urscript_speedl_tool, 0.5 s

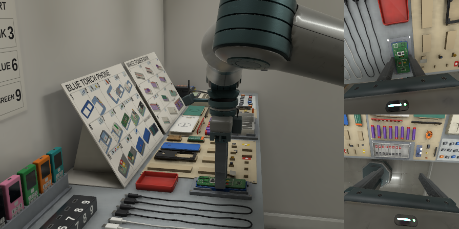R 355 179 1390, 0 100 0, 31 0 95, 128. L 117 384 828, 0 100 0, 21 0 98, 49. Base. Camera 412, 0 26 97, 100 1 0

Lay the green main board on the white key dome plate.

speedl(in_tool([0.000, 0.000, 0.000, 0.00, 0.00, 0.00]), a=5) # right
rq_move(0) # right
speedl(in_tool([0.000, 0.001, -0.003, 0.00, 0.00, 0.00]), a=5) # left
rq_move(127) # left
set_base([0.000, 0.000, 0.000])
